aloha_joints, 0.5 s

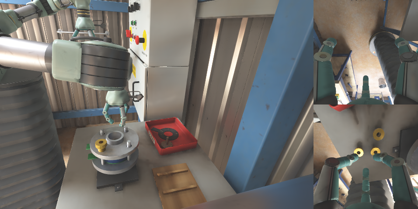R joints 86 42 -101 113 -126 94 14, 445 -193 82, -1 0 -100, -87 -49 1, 42, tips 0 -29 146, 25 15 146, -25 15 146. L joints 116 46 -96 110 -108 118 -53, 439 221 329, 0 0 -100, 21 -98 0, 142, tips 0 82 147, 71 -41 147, -71 -41 147. Torso joints 383. Base. Camera 235 -782 462, 51 74 -43, 84 -54 5
[2.031, 0.799, -1.675, 1.920, -1.890, 2.060, -0.929, 1.00, 0.000, 0.082, 0.147, 0.071, -0.041, 0.147, -0.071, -0.041, 0.147, 1.500, 0.739, -1.767, 1.973, -2.206, 1.639, 0.246, 0.29, 0.000, -0.029, 0.146, 0.025, 0.015, 0.146, -0.025, 0.015, 0.146, 0.383, 0.000, 0.000, 0.000]

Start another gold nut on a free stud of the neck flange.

[2.031, 0.800, -1.674, 1.922, -1.890, 2.060, -0.929, 1.00, 0.000, 0.082, 0.147, 0.071, -0.041, 0.147, -0.071, -0.041, 0.147, 1.488, 0.665, -1.832, 1.897, -2.191, 1.540, -0.113, 0.30, 0.000, -0.028, 0.146, 0.025, 0.015, 0.146, -0.025, 0.015, 0.146, 0.383, 0.000, 0.000, 0.000]
